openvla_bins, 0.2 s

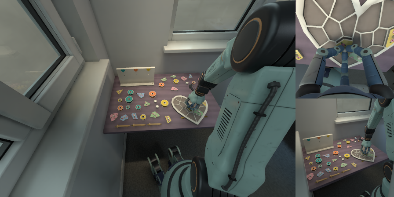R 304 58 697, 0 61 80, 95 24 -18, 7, tips 0 -11 146, 10 6 146, -11 6 146. Base. Camera 632, 0 -61 -79

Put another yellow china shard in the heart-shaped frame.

127 128 130 128 128 128 0 128 128 128 128 128 128 128 128 128 128 128 128
